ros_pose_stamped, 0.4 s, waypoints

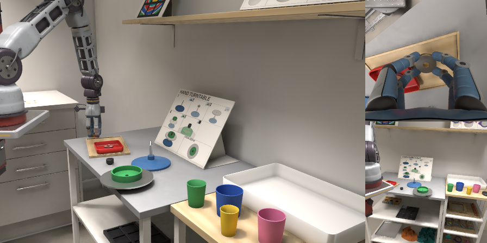R 441 385 59, 0 0 -100, -2 100 0, 22, tips 19 -19 145, 18 19 145, -18 19 145, -18 -19 145. Base. Camera 779 -1285 523, 5 97 -24, 100 -5 1
pose: {position: {x: 0.4413, y: 0.3847, z: 0.0592}, orientation: {x: 0.008, y: -1.000, z: 0.000, w: 0.001}}
gripper: {position: 0.0221}
thumb: {thumb_x: 0.0188, thumb_y: -0.0190, thumb_z: 0.1453}
index: {index_x: 0.0184, index_y: 0.0191, index_z: 0.1452}
middle: {middle_x: -0.0184, middle_y: 0.0194, middle_z: 0.1452}
ring: {ring_x: -0.0184, ring_y: -0.0193, ring_z: 0.1450}
base: {forward: 0.0000, left: 0.0000, turn_left: 0.000}

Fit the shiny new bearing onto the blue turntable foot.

pose: {position: {x: 0.4926, y: 0.3343, z: 0.1372}, orientation: {x: -0.098, y: -0.995, z: 0.000, w: 0.000}}
gripper: {position: 0.0068}
thumb: {thumb_x: 0.0184, thumb_y: -0.0088, thumb_z: 0.1417}
index: {index_x: 0.0184, index_y: 0.0016, index_z: 0.1387}
middle: {middle_x: -0.0184, middle_y: 0.0019, middle_z: 0.1387}
ring: {ring_x: -0.0184, ring_y: -0.0018, ring_z: 0.1385}
